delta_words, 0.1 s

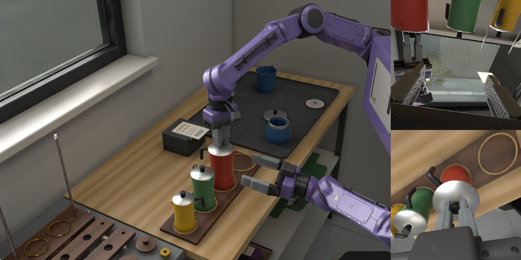R 42 768 1172, 0 100 0, 79 0 61, 14. L 118 761 1020, -92 -14 37, -37 0 -93, 94. Camera 940, -2 52 85, 100 5 0

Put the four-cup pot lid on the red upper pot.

R down 1 open 21 L right 0
